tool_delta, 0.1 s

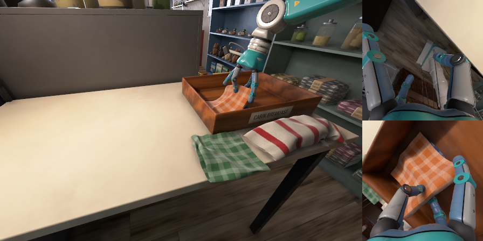R 194 203 467, -28 96 -8, 92 29 27, 0, tips 0 -2 121, 75 0 122, 0 12 120, -75 0 122. L -440 127 -67, 1 100 1, -22 -1 98, 58, tips 0 35 123, 97 0 108, 0 -36 123, -96 0 108. Base. Head -31 35. Camera 287, 0 58 81, 100 0 0

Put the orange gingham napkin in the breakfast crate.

R500512506501500500500t500509494i500500500m500487493r500500500 Lt500500500i499500500m500500500r501500500 B500500500
